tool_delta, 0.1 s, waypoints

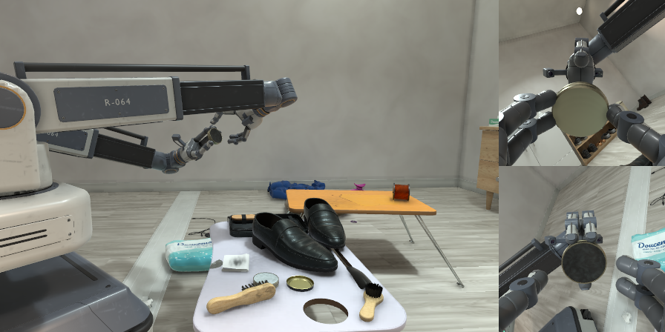R -82 35 1048, -72 44 54, 66 68 33, 65, tips 0 -41 146, 12 40 147, -12 41 147. L -123 62 1078, 73 -43 -54, -21 61 -77, 46, tips 0 31 145, 12 -31 146, -12 -31 146. Camera 608, 0 14 99, 100 0 0

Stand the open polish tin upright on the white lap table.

R499501500499499500501t500500500i500501500m500500500 L500500500500500500485t500472491i500521494m500522494
